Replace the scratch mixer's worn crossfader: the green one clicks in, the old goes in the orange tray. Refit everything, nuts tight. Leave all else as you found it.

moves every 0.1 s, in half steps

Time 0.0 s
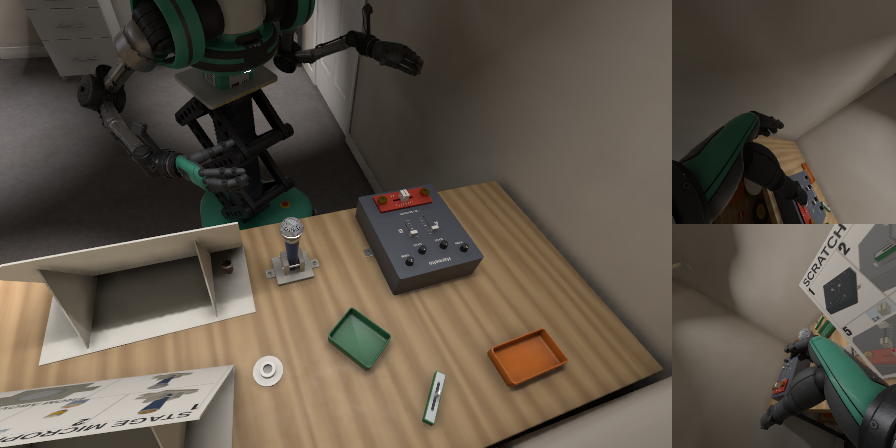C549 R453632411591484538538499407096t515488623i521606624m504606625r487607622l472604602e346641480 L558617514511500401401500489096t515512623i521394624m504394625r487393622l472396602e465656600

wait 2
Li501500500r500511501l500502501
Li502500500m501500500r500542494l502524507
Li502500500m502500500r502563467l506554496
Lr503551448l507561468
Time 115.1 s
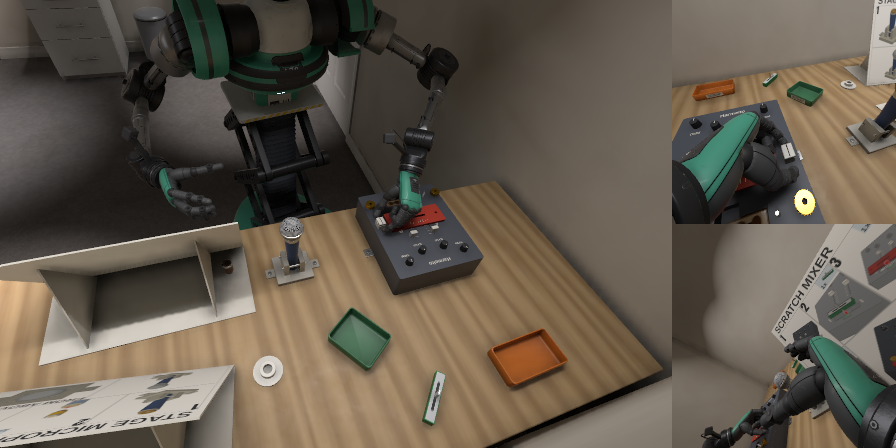C549 R446632388599484502502499400096t515488623i521606624m504606625r487607622l472604602e370641491 L543665398449584482466500594019t516478624i516432624m506457573r490460565l479461559e586617510

L500494500m500500502r500500501l500500501
L500488500t499505501m500500502
L500484500
L500482500t500501500
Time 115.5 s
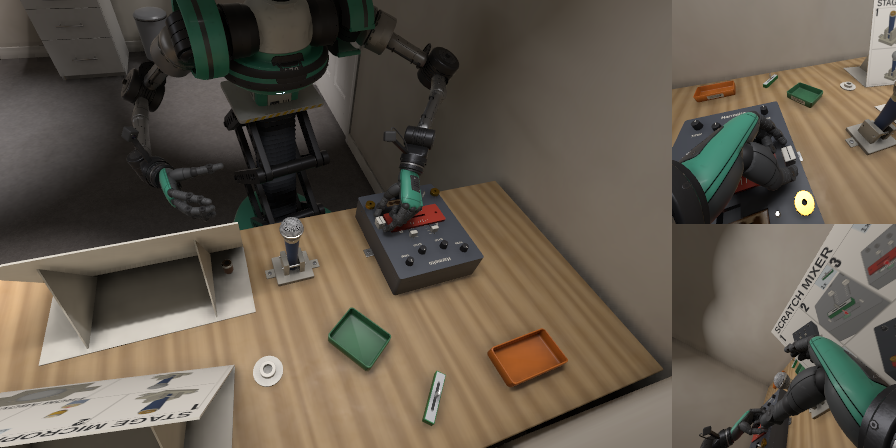C549 R446632388599484502502499400096t515488623i521606624m504606625r487607622l472604602e370641491 L543663397449584481466500594022t515479624i515427625m506457574r490460566l478461560e586616510

L500476500e506484499
L500468500
L500466500
L500470500
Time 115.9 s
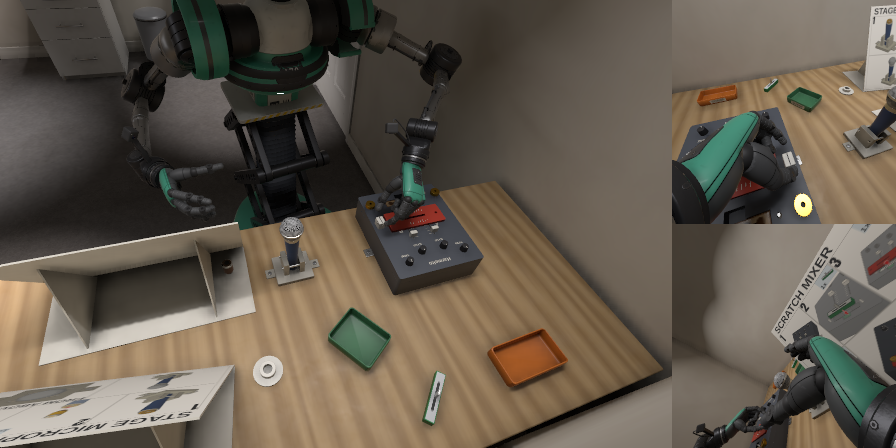C549 R446632388599484502502499400096t515488623i521606624m504606625r487607622l472604602e370641491 L543657397449584481466500594022t515479624i515427625m506457574r490460566l478461560e587613510

L499482502
hold
hold
hold
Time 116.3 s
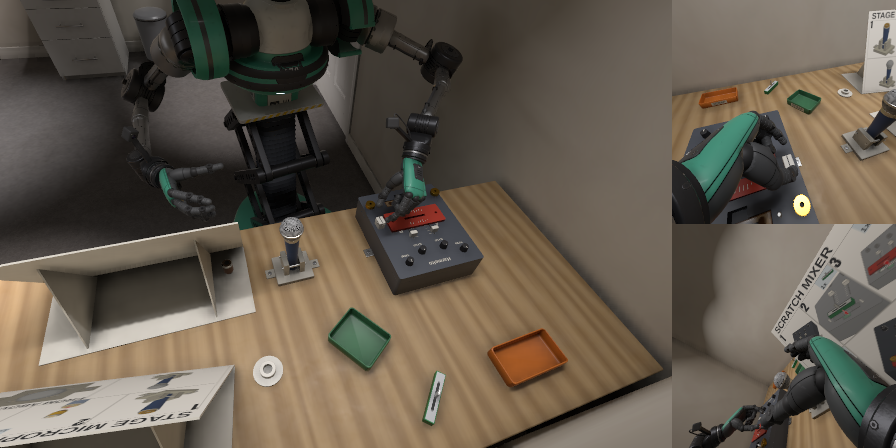C549 R446632388599484502502499400096t515488623i521606624m504606625r487607622l472604602e370641491 L543655398449584481466500594022t515479624i515427625m506457574r490460566l478461560e587613510

L509500510502502493500t500494500i500505500
L516500523506502484500t500489500i500511500
L524498540510500473500t501493499i501506499r500500499l500500499
L531498550512500464500t500499500i500501500r500500501l501500500
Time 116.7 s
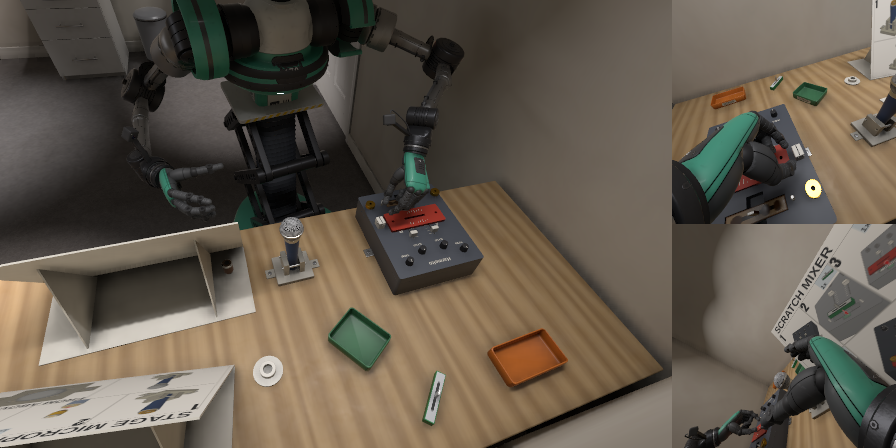C549 R446632388599484502502499400096t515488623i521606624m504606625r487607622l472604602e370641491 L547655404462591486466500594010t515471624i516435625m506457574r490460566l478461559e588611513

L539500560514502457500t500498500i500503500r500500501
L543502566516502455500t501491498i501510498m500500499r500500499l500500499
L537502561517502459500t500499500i500501500m500499500r500500499l499500500
L531502550514502466500t500498499i500502499l499500500
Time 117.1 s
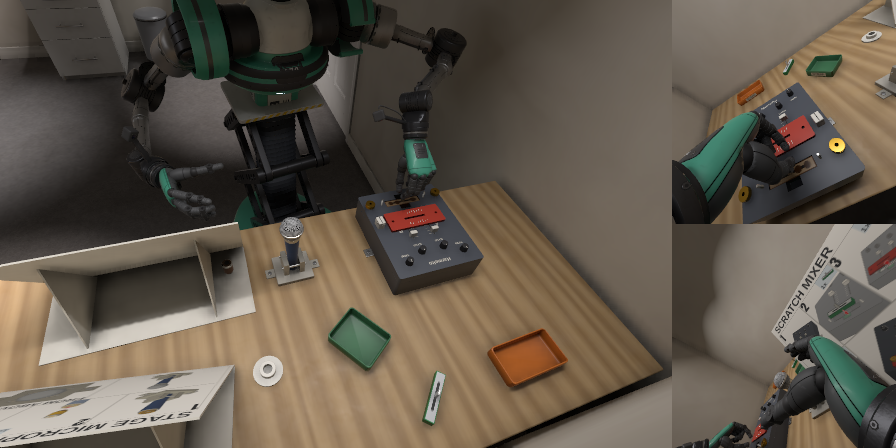C549 R446632388599484502502499400096t515488623i521606624m504606625r487607622l472604602e370641491 L557656417491599496468500595005t516467623i516439625m506456574r490460565l478461559e590606519

L521504534508500475500t500490497i501510497m500500498r500500498l501500499
L513506520505500486500t500499500i500501500m500501500r500500501l501500500
L504506509t501491497i501509497m500501498r500500499l501500499
L500502502503500497500t500507503i499492503m500500502r500500501l500500501
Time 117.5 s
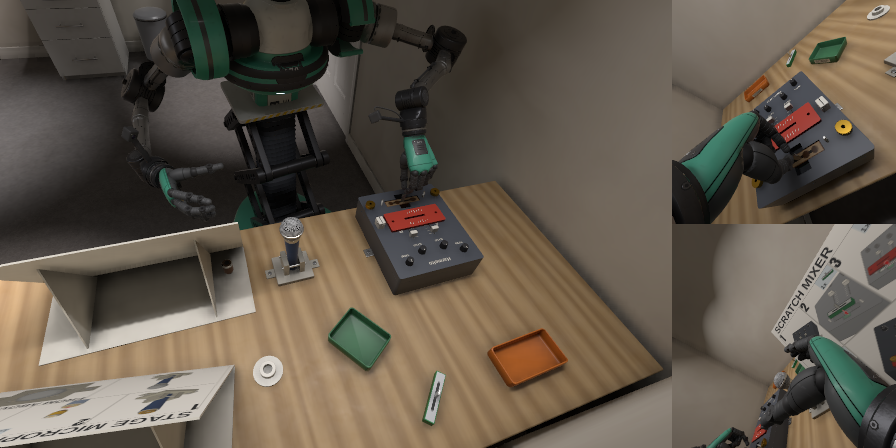C549 R446632388599484502502499400096t515488623i521606624m504606625r487607622l472604602e370641491 L559657421499600499468500595000t516461622i517446623m506457573r490460565l479461559e590605521

L500500500r500500501
hold
L500502500
L500514500
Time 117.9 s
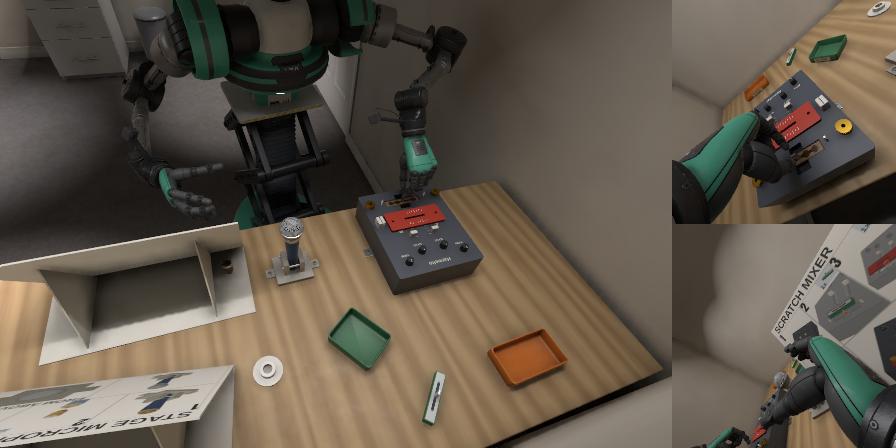C549 R446632388599484502502499400096t515488623i521606624m504606625r487607622l472604602e370641491 L560657421500600500468500595006t515468625i516438626m506456575r490460566l479461560e590605521

L500526498
L500528498e500502498
L500522498t499495500i500504500
L500516500t499493500i500506500
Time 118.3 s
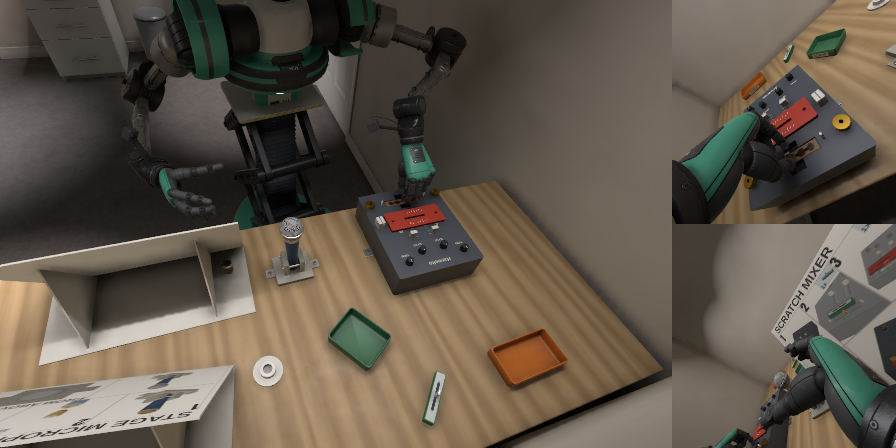C549 R446632388599484502502499400096t515488623i521606624m504606625r487607622l472604602e370641491 L560663421500600500468500595004t515466625i516439626m506456575r490460566l479461560e590606520

L499516502t500493500i501507500
L500510500t500493499i501507499
Lt500494499i501507499
Lt501491497i501509497m500500499r500500499l500500499
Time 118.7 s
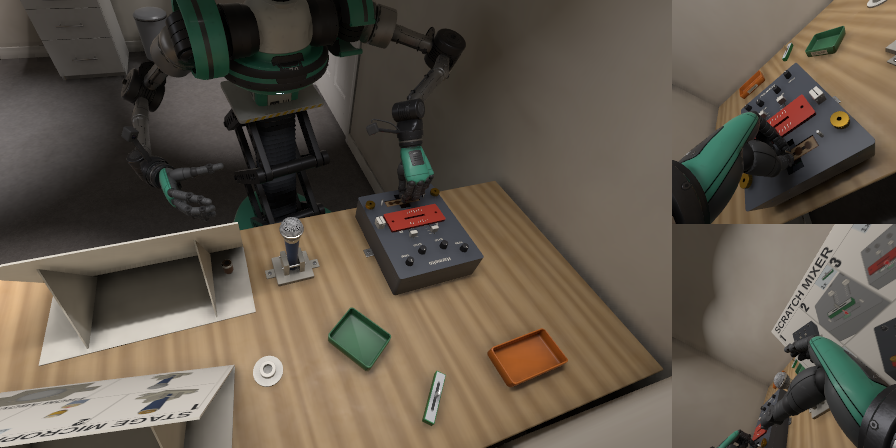C549 R446632388599484502502499400096t515488623i521606624m504606625r487607622l472604602e370641491 L559664421500600500468500595000t515461625i516446626m506456575r490460566l479461560e590607520

Lt502481492i503518492m500500497r500500497l501500498
Lt504472486i506527486l501500497
Lt504472487m500500497r500500497
Lm500500497r500500497l501500497
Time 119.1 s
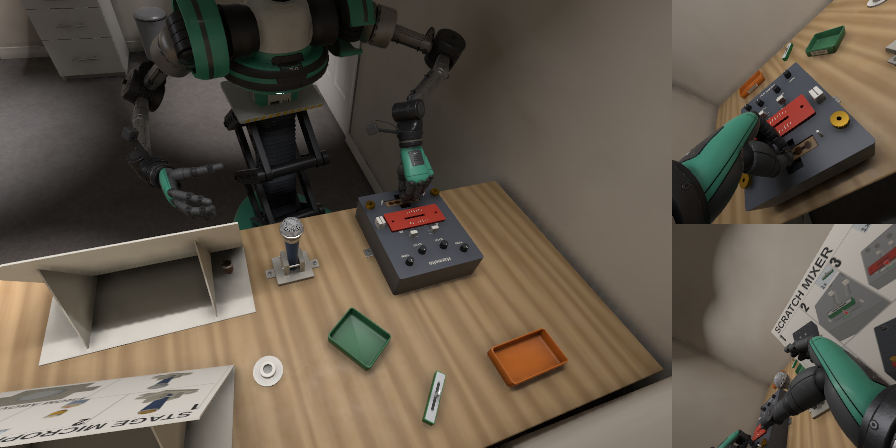C549 R446632388599484502502499400096t515488623i521606624m504606625r487607622l472604602e370641491 L559665421500600500468500595000t515460624i516447625m506456571r490460563l479461557e590607520

Lm500500497r500500497
Lm500500497r500500497l500500498
Lm500500497r500500497l500500498
hold
Lm500500497r500499498l500499498
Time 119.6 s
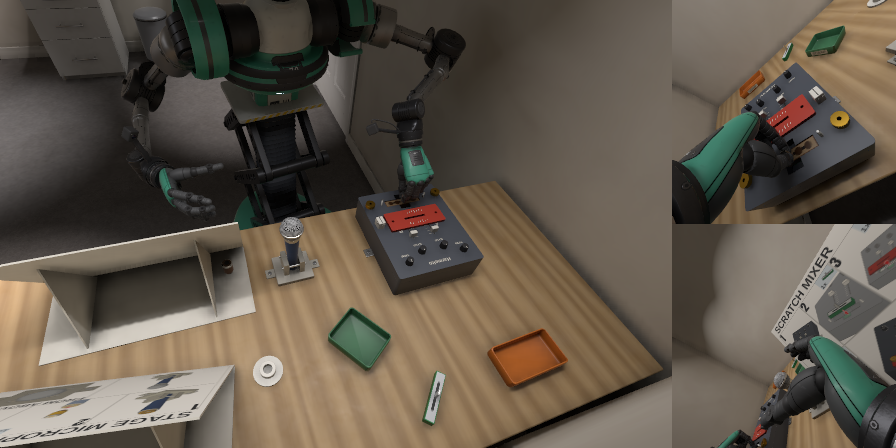C549 R446632388599484502502499400096t515488623i521606624m504606625r487607622l472604602e370641491 L559665421500600500468500595000t515459624i516447625m507456567r490460559l479461553e590607520

L500498500
L500492500m500500497r500499498
L500486500
L500480500m500499498r499499499l500499499
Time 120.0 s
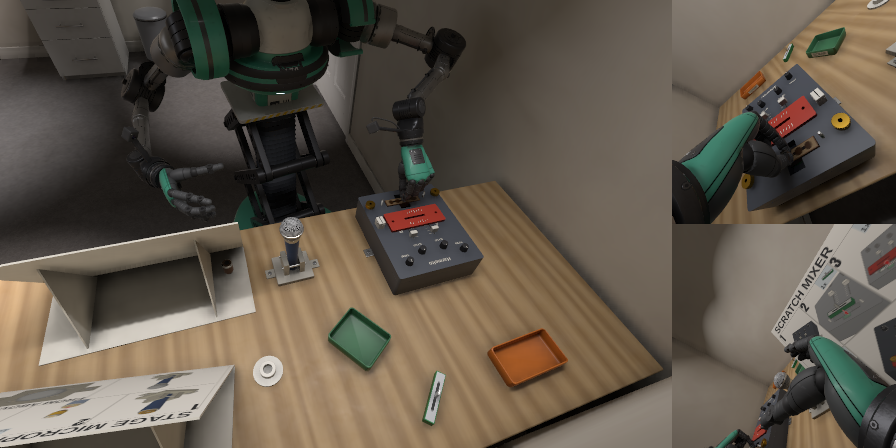C549 R446632388599484502502499400096t515488623i521606624m504606625r487607622l472604602e370641491 L560663421500600500468500595000t515459624i516447625m507456564r490459557l479460552e590607520

L500484502
hold
L500496500r500498499l500499499
hold
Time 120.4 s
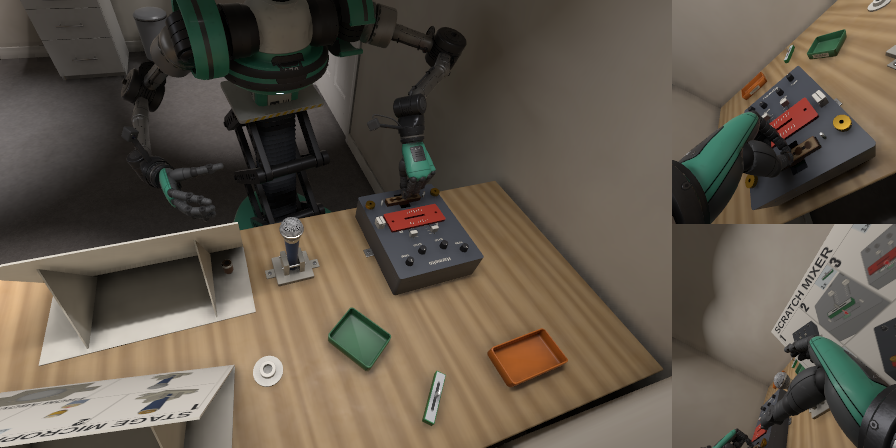C549 R446632388599484502502499400096t515488623i521606624m504606625r487607622l472604602e370641491 L560661421500600500468500595000t515459624i516447625m507455563r490458556l478458551e590606521

hold
L498490500t503475489i505525488
L498480500t502478491i504521490
L501474504t502481492i504519491
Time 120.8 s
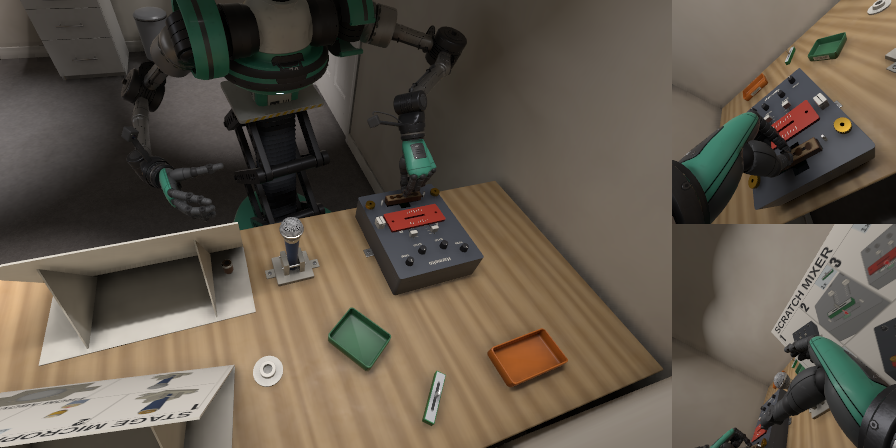C549 R446632388599484502502499400096t515488623i521606624m504606625r487607622l472604602e370641491 L559659421500600500468500595000t514459624i516446626m507455563r490457556l478458551e590606520

L506470507t502483493i503518492
L513462513t503484494i503516493
L522456522498498499500t503485495i502515494
L538462538495492497500t504487495
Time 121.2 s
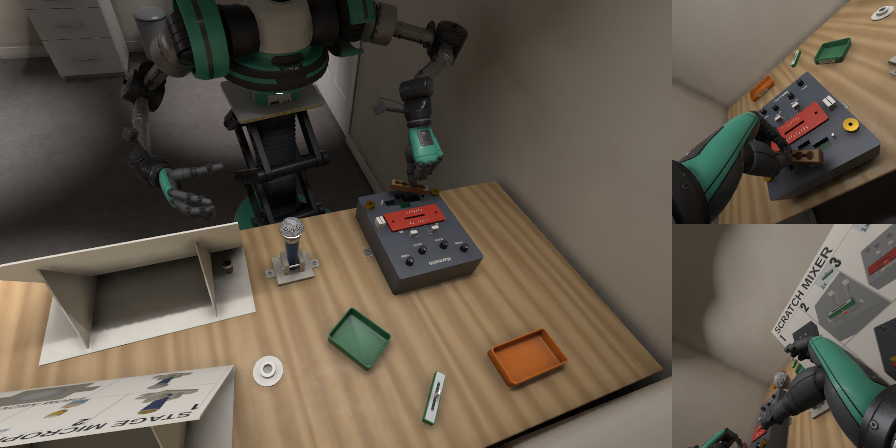C549 R446633388599484502502499400096t515488623i521606624m504606625r487607622l472604602e370641491 L563651424501600499467501594000t513459624i518446626m507455563r490457556l478458551e591603524

L555472557495486495500i501514494
L566480570494482493500t505487495
L574488575492480494500i500514494
L576492578492480492500
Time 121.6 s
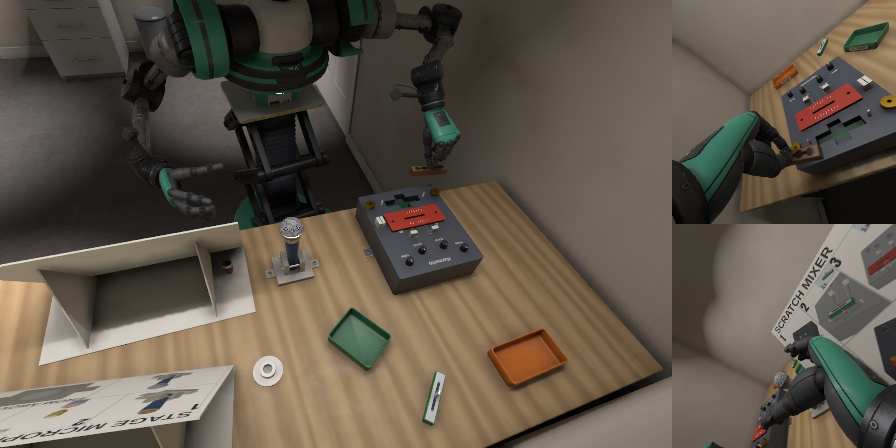C549 R446632388599484502502499400096t515488623i521606624m504606625r487607622l472604602e370641491 L578647439506600494454508589000t514460624i516447625m507455563r490457556l478458551e589597543

L576492578491480490500t505487495i502512495
L576492578491480488500
L576492578490480486500
L574494579492480485500e452472575
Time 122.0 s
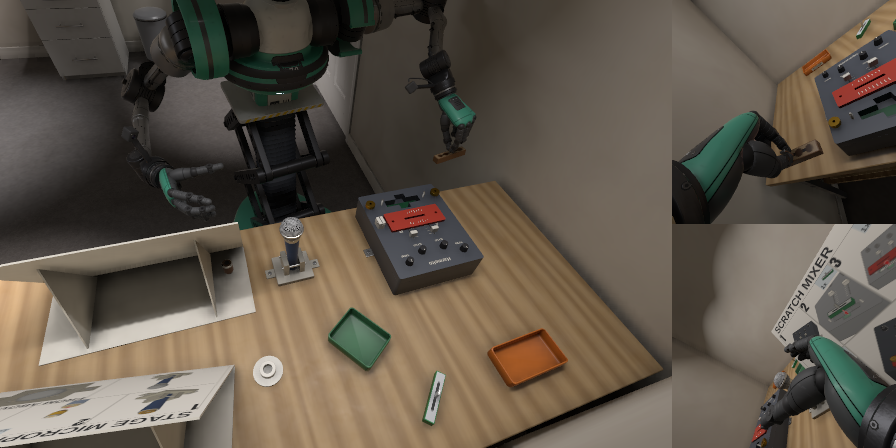C549 R446632388599484502502499400096t515488623i521606624m504606625r487607622l472604602e370641491 L595645456517598488443519580000t515460624i516446625m507455563r490457556l478458551e581589563

L574494579492478483500
L574494577489480482500
L574496577489480482500
L572496575489480482500
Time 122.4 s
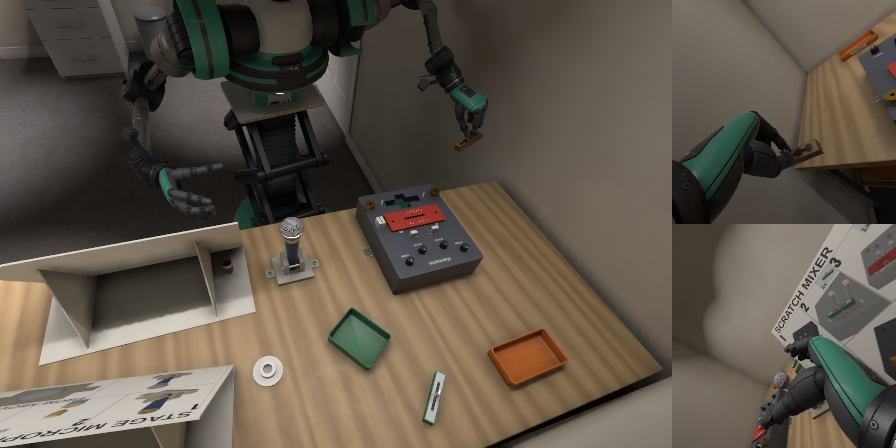C549 R446632388599484502502499400096t515488623i521606624m504606625r487607622l472604602e370641491 L611644472531594485435533569000t515460624i516446625m507455563r490457556l478458551e570583577

L566494568491482481500
L552496553492488485500
L535498535494492491500e478508520
L519498518
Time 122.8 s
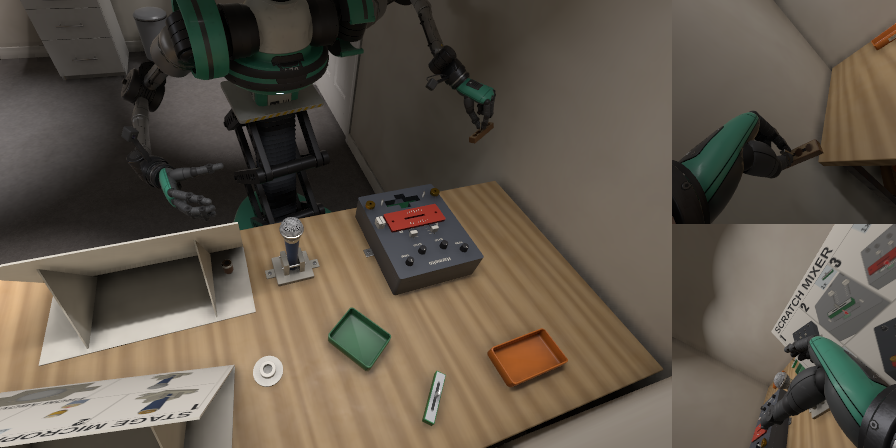C549 R446632388599484502502499400096t515488623i521606624m504606625r487607622l472604602e370641491 L622643482540590482433542561000t515460624i516446625m507455563r490457556l478458551e563583583

L506498507500498498500
hold
hold
hold
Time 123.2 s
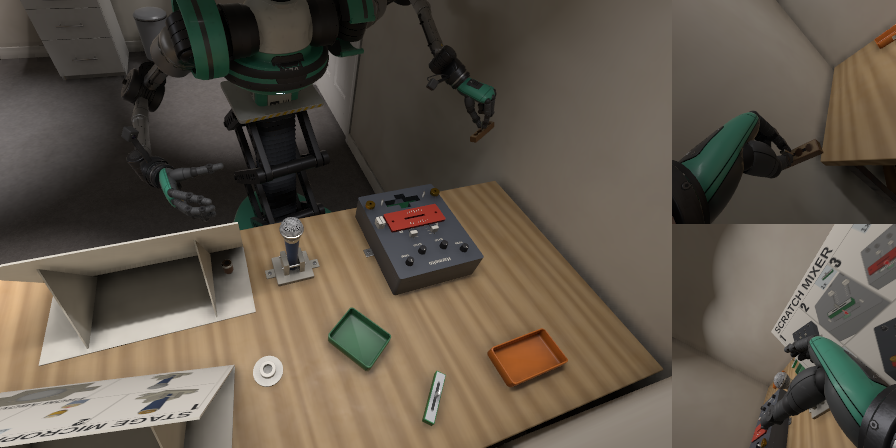C549 R446632388599484502502499400096t515488623i521606624m504606625r487607622l472604602e370641491 L622643482541590483433543561000t515460624i516446625m507455563r490457556l478458551e563583583

B501501495
B502502487
B503503478
B504503469
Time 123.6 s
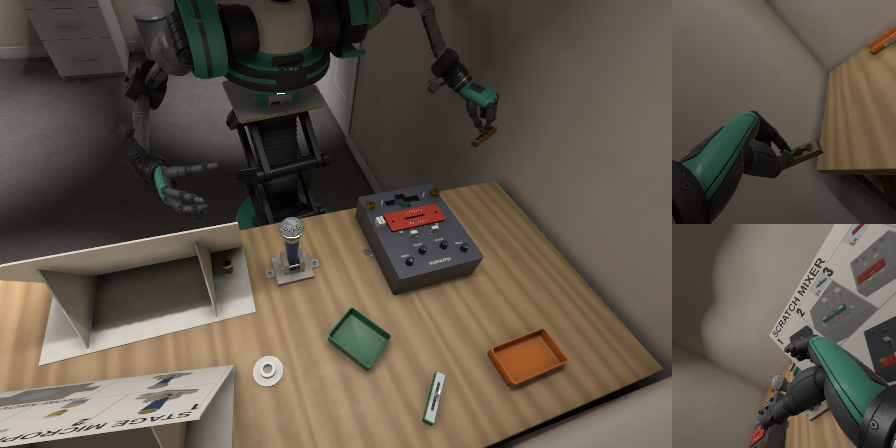C549 R441632389599484497497499400096t515488623i521606624m504606625r487607622l472604602e371641494 L621643474540590481436543564000t515460624i516446625m507455563r490457556l478458551e566583579

B505505460
B506506452
B507507445
B508507438
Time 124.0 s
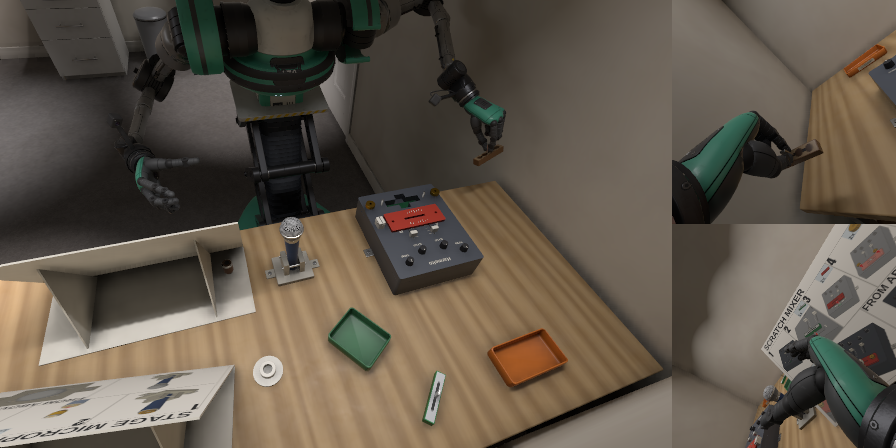C549 R427632392597484483482499402096t515488623i521606624m504606625r487607622l472604602e372641506 L618643450537590475446543573000t515460624i516446625m507455563r490457556l478458551e578583563

B509508432
B510509427
B510509422
B511509419
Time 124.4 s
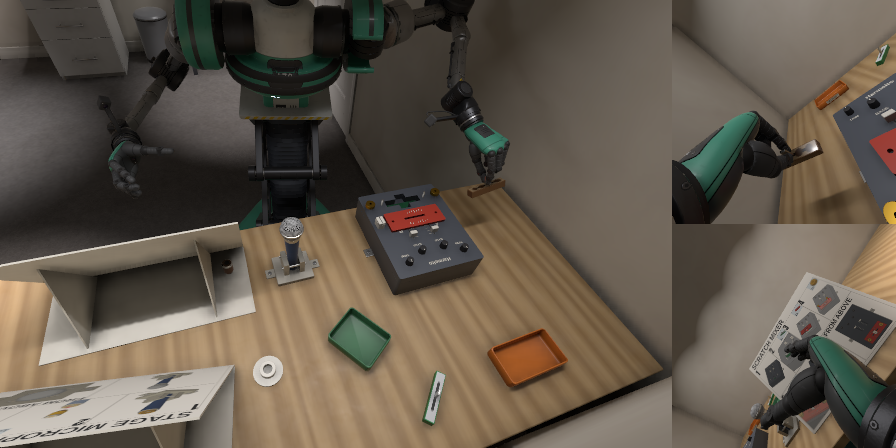C549 R407632401591484462461499408096t515488623i521606624m504606625r487607622l472604602e379641523 L606643415530590467464542583000t515460624i516446625m507455563r490457556l478458551e592583536

B511510418
B511510418
B511510418
B511510419
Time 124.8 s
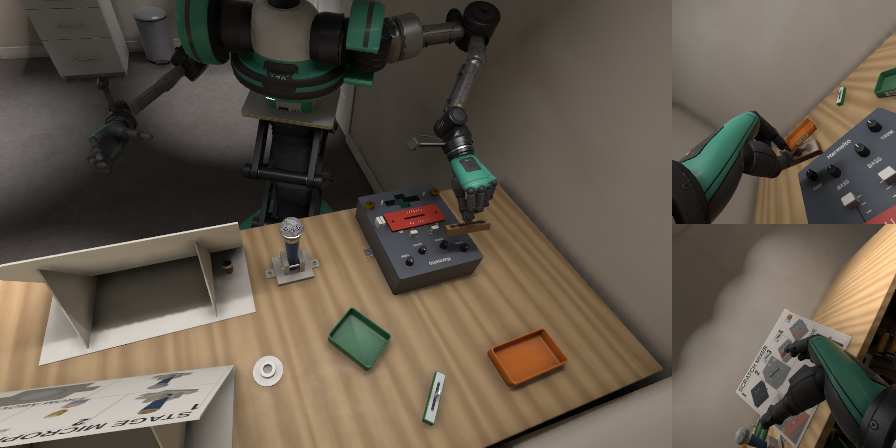C549 R388632416579484441440499420096t515488623i521606624m504606625r487607622l472604602e390641541 L584643381522590461485542589000t515460624i516446625m507455563r490457556l478458551e600583501

B510509421
Lt505487496 B510508425
L498498500 B510508430
B509508435
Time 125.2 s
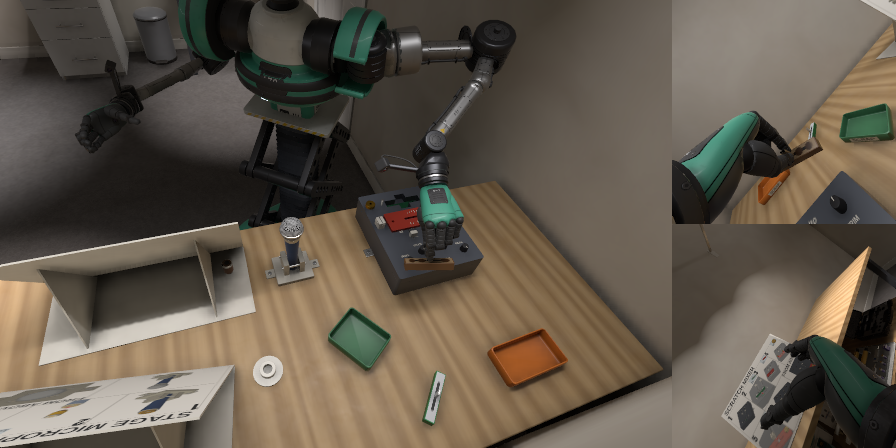C549 R374632432564484425424499435096t515488623i521606624m504606625r487607622l472604602e404641555 L558643356513590457505542590000t516460624i516446625m507455563r490457556l478458551e599583469

B507507441
B506506449
B506506457
B505505465
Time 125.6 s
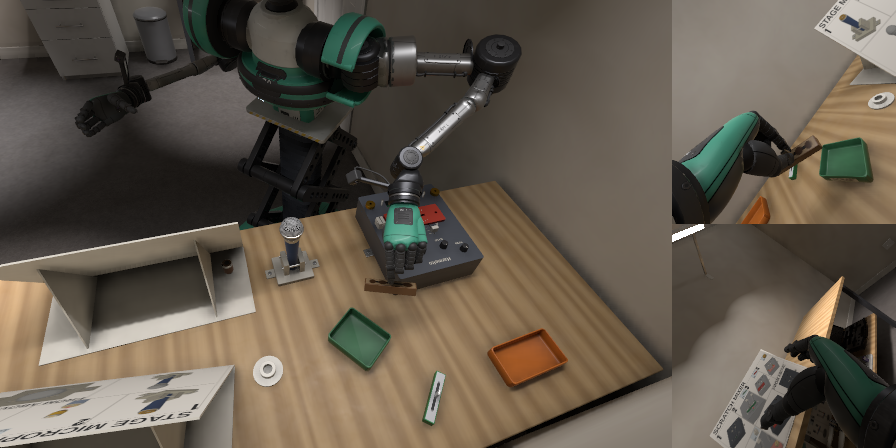C549 R367632445552484416415499447096t515488623i521606624m504606625r487607622l472604602e415641562 L538643342506590456518542589000t516460624i516446625m507455563r490457556l478458551e595583447

B503503474
B502502484
B501501493
hold
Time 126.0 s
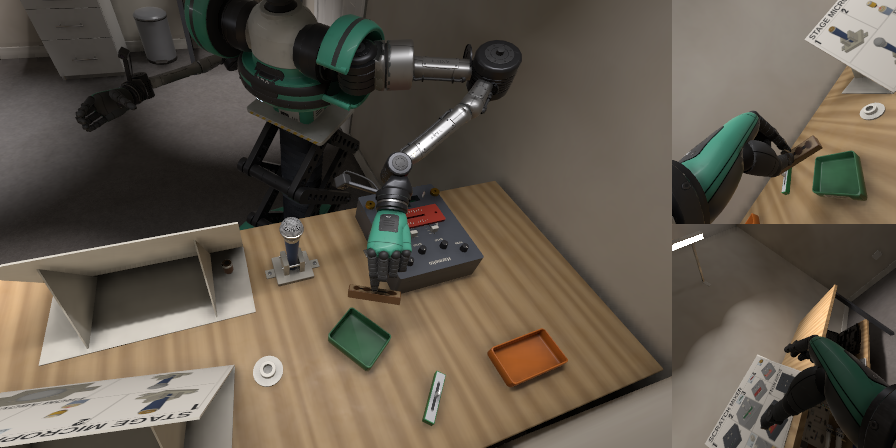C549 R365632449549484414413499451096t515488623i521606624m504606625r487607622l472604602e420641564 L532643339504590456522542588000t516460624i516446625m507455563r490457556l478458551e593583439

hold
Lt502487495
hold
hold
L518504498498496499500
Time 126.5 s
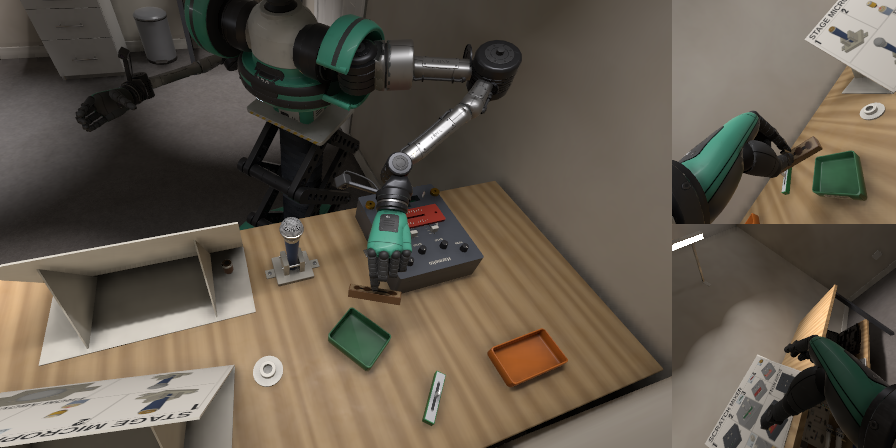C549 R365632449549484414413499450096t515488623i521606624m504606625r487607622l472604602e420641564 L532643339504590456522542588000t515460624i516446625m507455563r490457556l478458551e593583439

L540508495498492499500
L568514490495486497500
L587520485493484496500
L599524482491480496500
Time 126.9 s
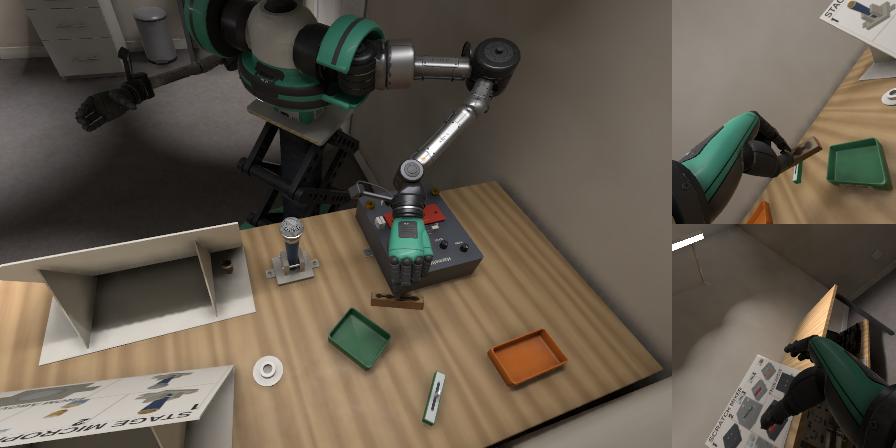C549 R365632449549484414413499450096t515488623i521606624m504606625r487607622l472604602e420641564 L545646337510588453515545588000t515460624i516446625m507455563r490457556l478458551e593583443

L603522481489480497500
L605522483491480498500
L605522483492480500500
L605520483493480504500
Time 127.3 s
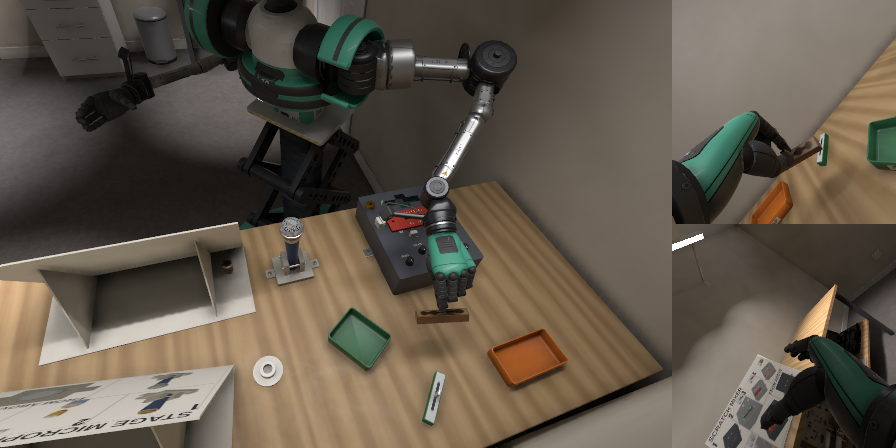C549 R365632449549484414413499450096t515488623i521606624m504606625r487607622l472604602e420641564 L568651333519584450502551586000t515460624i516446625m507455563r490457556l478458551e594587447

L607518483495480505500
L607516483498480509500
L607516483501480512500
L606514481502480516500
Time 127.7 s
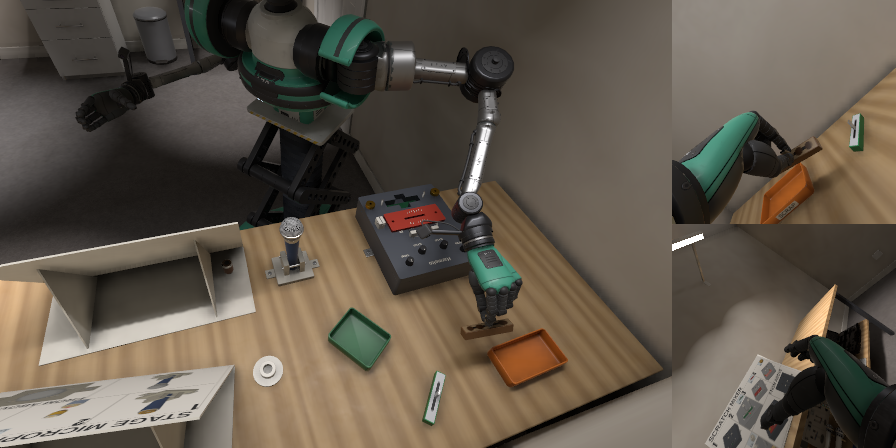C549 R365632449549484414413499450096t515488623i521606624m504606625r487607622l472604602e420641564 L591655329520585451486552584000t515460624i516446625m507455563r490457556l478458551e594590448

L604516481504480516500
L601520482503484514500
L593526484503488512500
L569526488502492508500
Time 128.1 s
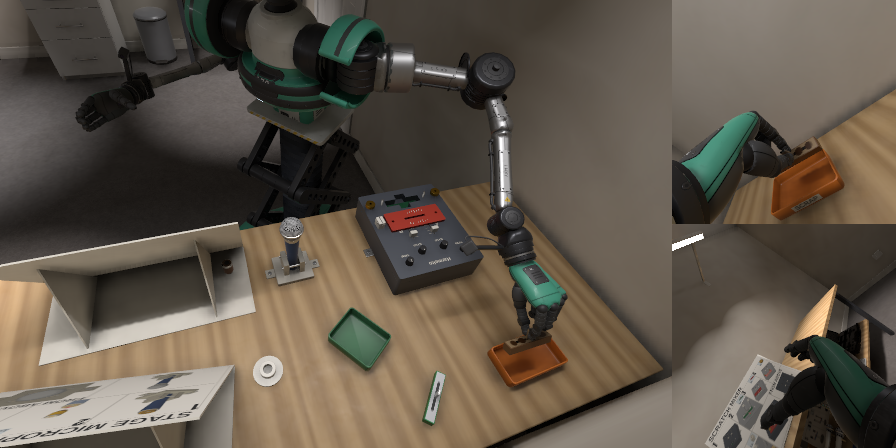C549 R365632449549484414413499450096t515488623i521606624m504606625r487607622l472604602e420641564 L613660325516588456471547583000t515460624i516446625m507455563r490457556l478458551e594592442

L544524494
L520512497
hold
hold
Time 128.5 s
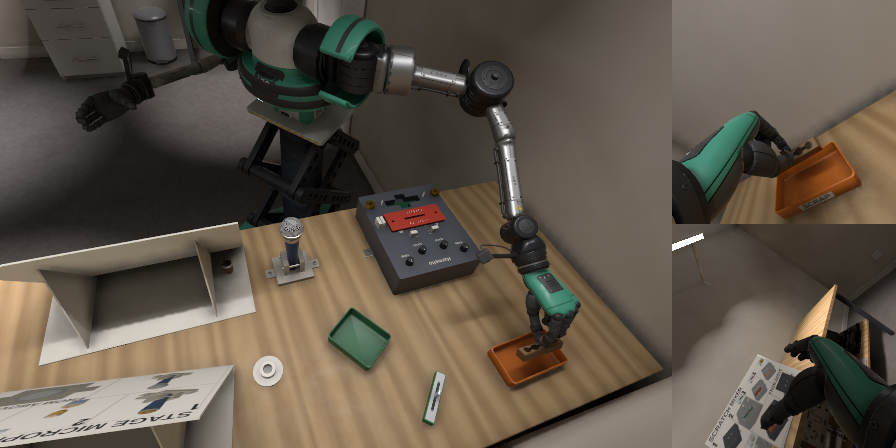C549 R365632449549484414413499450096t515488623i521606624m504606625r487607622l472604602e420641564 L619663324516588456469547583000t515460624i516446625m507455563r490457556l478458551e593594440

L500500500
hold
hold
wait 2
L498498499
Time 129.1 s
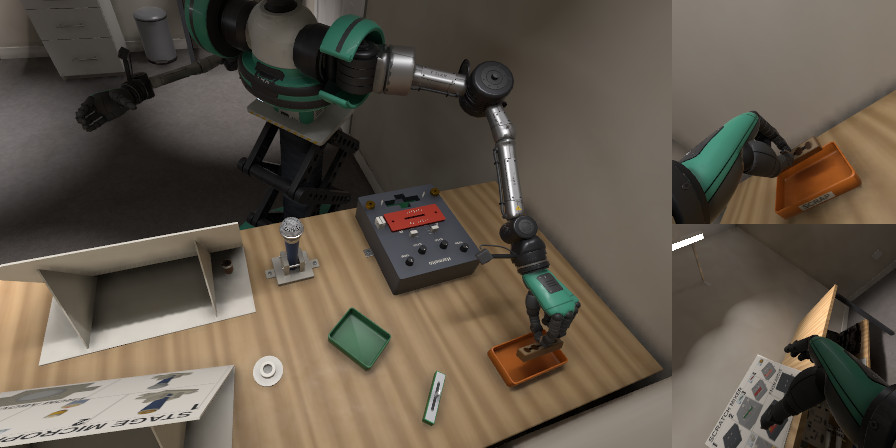C549 R365632449549484414413499450096t515488623i521606624m504606625r487607622l472604602e420641564 L619663324516588456469547583000t515460624i516446625m507455563r490457556l478458551e593594440

hold
hold
hold
L503514503500498500500
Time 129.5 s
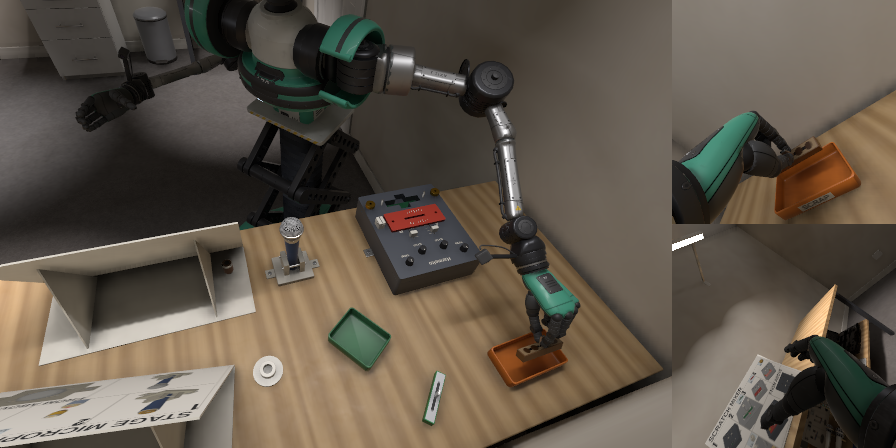C549 R365632449549484414413499450096t515488623i521606624m504606625r487607622l472604602e420641564 L618663324516588456469547583000t515460624i516446625m507455563r490457556l478458551e593594440

L507530504498496500500
L507540504498496500500
L505542503500496502500
L503538503
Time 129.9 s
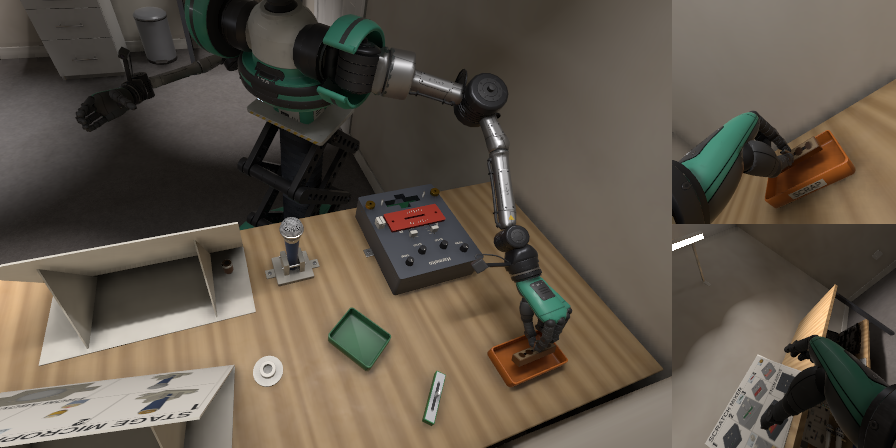C549 R366632449549484414413499450096t515488623i521606624m504606625r487607622l472604602e420641564 L620672325517588456467547582000t515460624i516446625m507455563r490457556l478458551e593601440

L500532500500500500500
L500524500
L500518500t502490497i502510497
L500510502t501497499i501503499
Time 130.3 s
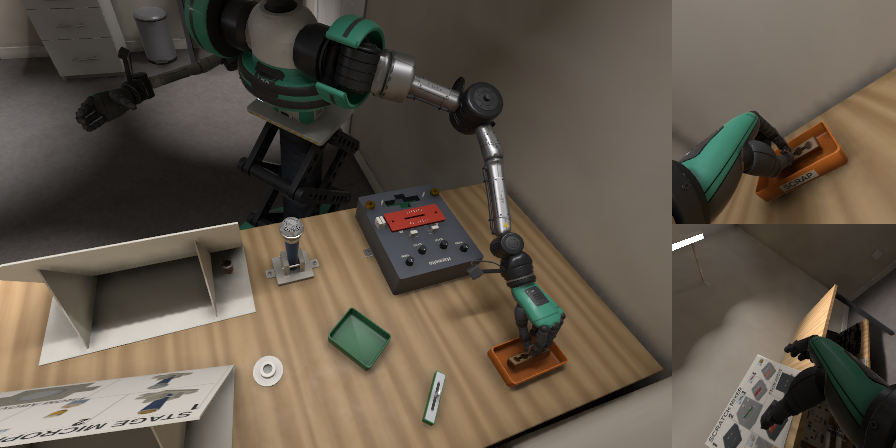C549 R365632449549484414413499450096t515488623i521606624m504606625r487607622l472604602e420641564 L620677325517588456467547582000t515460624i517446626m507455563r490457556l478458551e592606439

Lt500501500i500499500
Lt500501500
Lt500502500i499499500
Lt500502500i499498500
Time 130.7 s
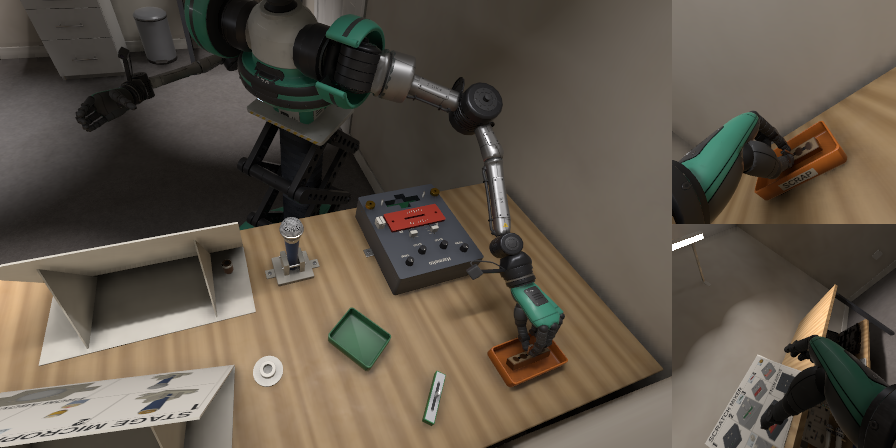C549 R365632449549484414413499450096t515488623i521606624m504606625r487607622l472604602e420641564 L620677325517588456467547582000t515462624i516444626m507455563r490457556l478458551e592607439

Lt500506500i499494500m500500502r500501501l500501501
Lt500508500i499492500r500501502
Lm500501507r500502506l500501504
Lm500501504r500501504l501503505
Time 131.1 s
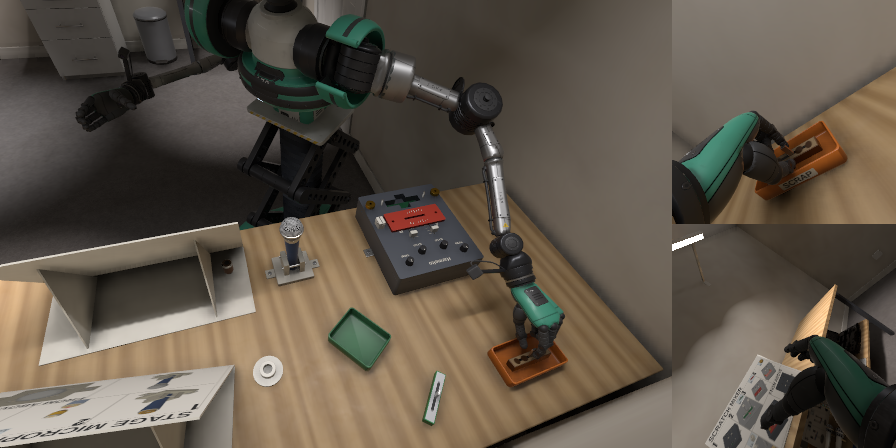C549 R365632449549484414413499450096t515488623i521606624m504606625r487607622l472604602e420641564 L620677325517588456467547582009t515470624i515436626m507456568r490459560l478459553e592606439

Lm500501507r500503504l501502506
Lm500500505r500502503
Lr500501503l500499503
Lm499500502r500500502l501500502
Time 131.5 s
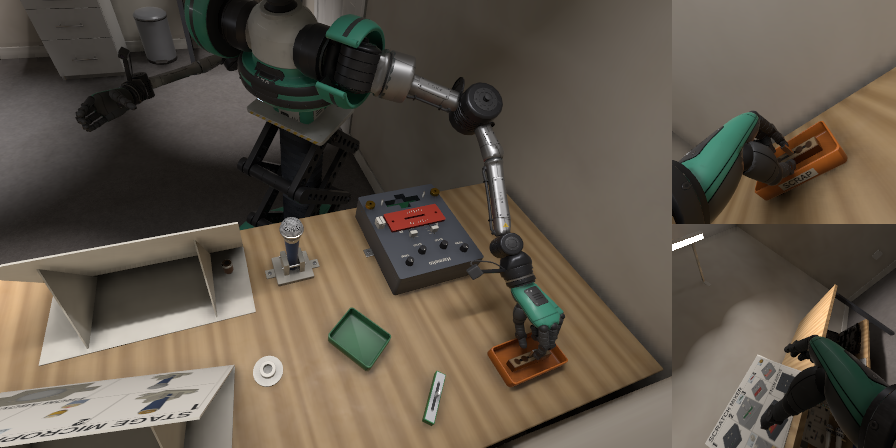C549 R365632449549484414413499450096t515488623i521606624m504606625r487607622l472604602e420641564 L620677325517588456467547582009t515470624i515436626m507456573r490461564l478461559e592606439

Lr500500502
Lt500501500r500499502
L500498500
L500486500
L498470500
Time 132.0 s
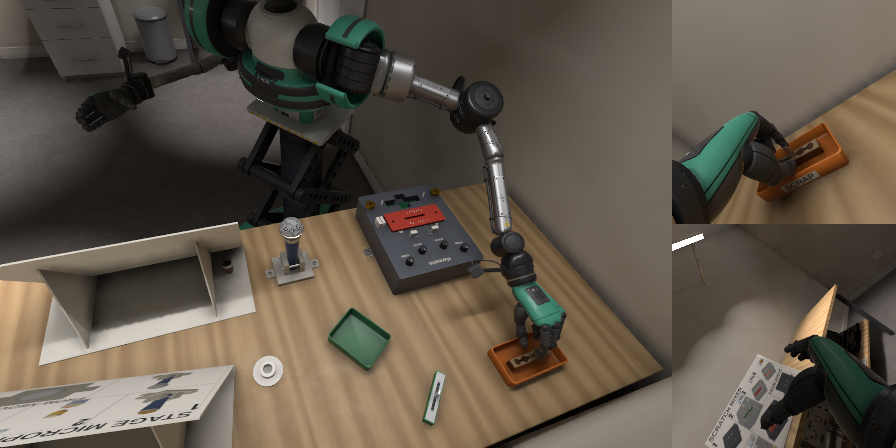C549 R365632448549484414413499450096t515488623i521606624m504606625r487607622l472604602e420641564 L620675325517588456467547582010t515471624i515436626m506457574r490460566l479461560e592606439

L494462508
L489458515
L485454522
L479454526
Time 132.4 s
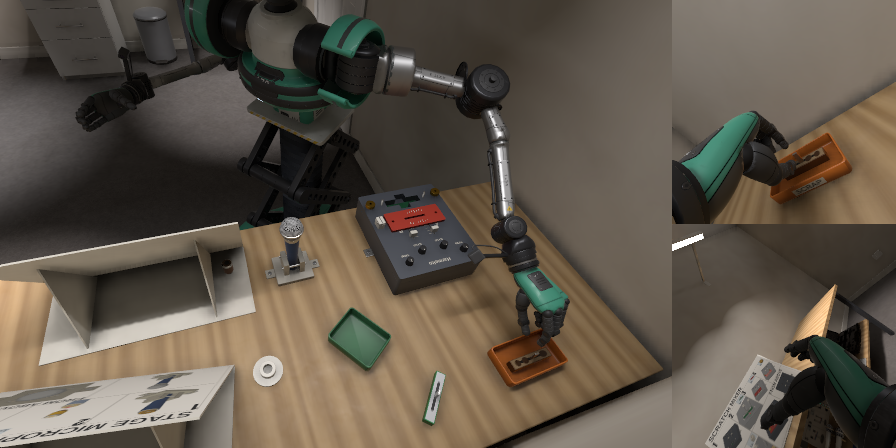C549 R365632449549484414413499450096t515488623i521606624m504606625r487607622l472604602e420641564 L617666328517588456467547582010t515471624i515436626m506457574r490460566l479461560e594598443

L481460523
L484468518
L490482511
hold
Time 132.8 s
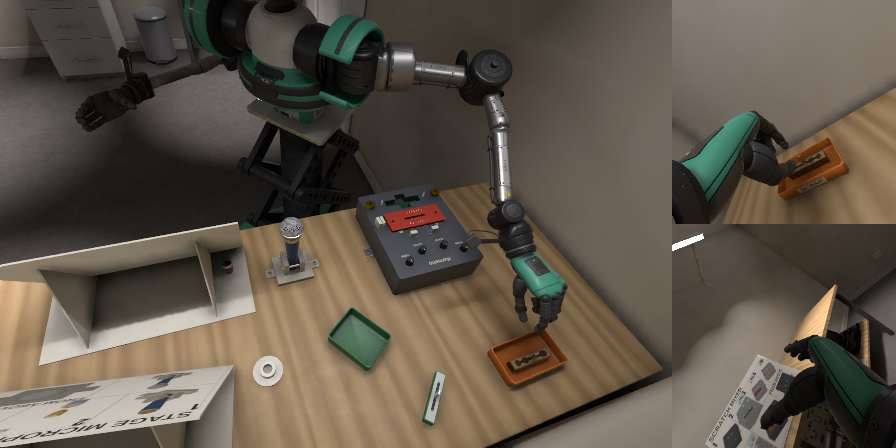C549 R365632449549484414413499450096t515488623i521606624m504606625r487607622l472604602e420641564 L614660332517588456467547582010t515471624i515436626m506457574r490460566l479461560e594592448

hold
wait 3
Lt500504501i500494501m500500505
Lt500516502i501481502m499495523
Lt500530501i504469501m499472544
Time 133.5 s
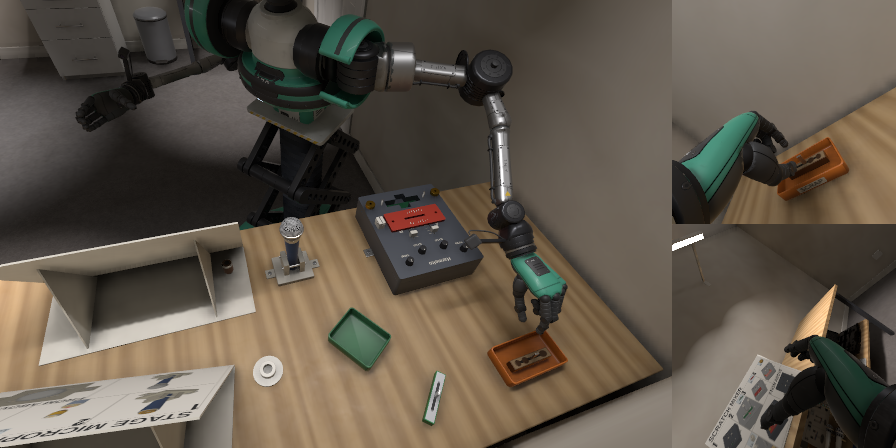C549 R365632449549484414413499450096t515488623i521606624m504606625r487607622l472604602e420641564 L614661332517588456467547582019t515476625i515428627m505457582r490460566l479461560e594592448

Lt500535498i507469498m500448543
Lt500526496i506478496m501445526
Li505489497m501466506
Lm501483500
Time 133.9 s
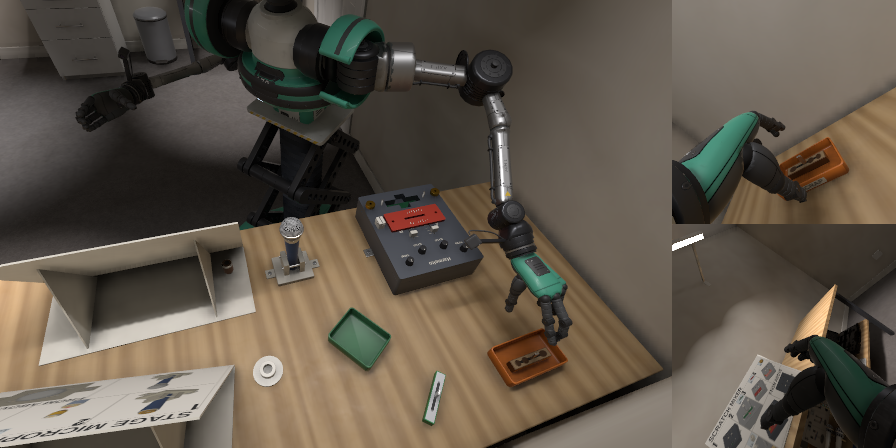C549 R365632449549484414413499450096t515488623i521606624m504606625r487607622l472604602e420641564 L614661332517588456467547582096t515510623i522398626m506400625r490460566l479461560e594592448

Lt500502500
hold
L500496500t500491502i500503501m500504500
L490484494500498500500t500485502i500509501m500511500
